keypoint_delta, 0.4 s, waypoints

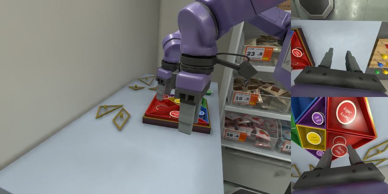R 83 276 654, -11 99 10, -64 0 -76, 51. L 103 202 319, 0 100 0, -52 0 -86, 41. Base. Camera 355, 1 40 92, 100 -1 0

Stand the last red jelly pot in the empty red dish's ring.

R500502500495501497502500503 L500500500 B500500500
